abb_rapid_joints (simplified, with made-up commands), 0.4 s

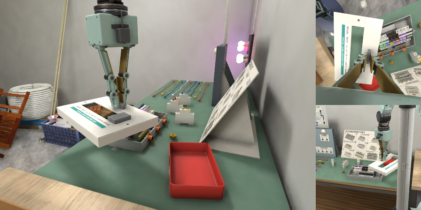R joints -36 38 110 0 31 64, 619 428 1024, 1 1 -100, 47 88 2, 11. Torso joints 223. Base. Camera 937 -92 1202, -32 89 -31, 94 34 0
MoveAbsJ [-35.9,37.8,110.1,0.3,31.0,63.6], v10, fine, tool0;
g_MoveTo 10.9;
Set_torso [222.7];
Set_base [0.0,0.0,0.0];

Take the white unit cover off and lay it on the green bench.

MoveAbsJ [-32.6,37.6,115.7,0.2,26.8,35.3], v200, fine, tool0;
g_MoveTo 0.1;
Set_base [-0.1,0.1,0.0];
